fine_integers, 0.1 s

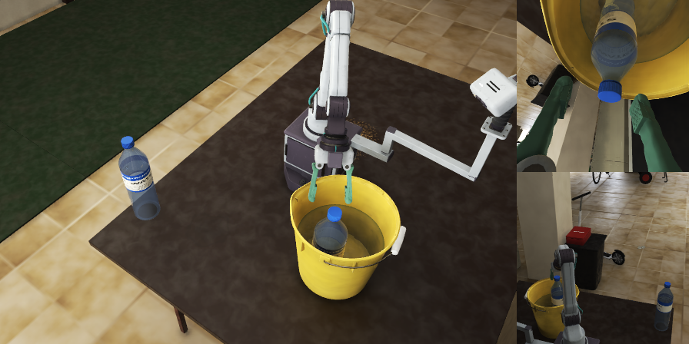R 332 204 1109, 40 25 -88, -52 85 0, 72. Camera 1017 493 1964, -55 -41 -73, -59 81 -1
33247,20435,110905,-7253,25622,1849,7153

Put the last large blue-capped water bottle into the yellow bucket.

33709,15904,112805,-5779,25945,1479,7153
